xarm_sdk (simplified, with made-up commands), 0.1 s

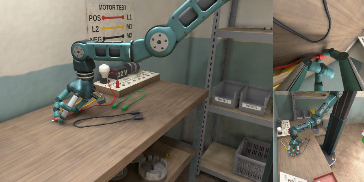R 637 79 8, 39 51 -77, 46 61 64, 32, tips 0 29 107, 19 11 152, -19 11 152. Base. Camera 206 673 359, 26 -90 -34, -96 -28 1
arm.set_servo_cartesian([636.8, 78.7, 8.1, 140.1, 0.0, 143.1])
arm.set_gripper_position(184)
arm.move_thumb(0.0, 29.4, 106.7)
arm.move_index(19.1, 11.1, 152.3)
arm.move_middle(-18.6, 10.7, 152.1)
base.move(0.0, 0.0, 0.0)

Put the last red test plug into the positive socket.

arm.set_gripper_position(172)
arm.move_thumb(0.0, 29.2, 106.8)
arm.move_index(15.7, 8.9, 152.3)
arm.move_middle(-15.1, 8.6, 152.2)
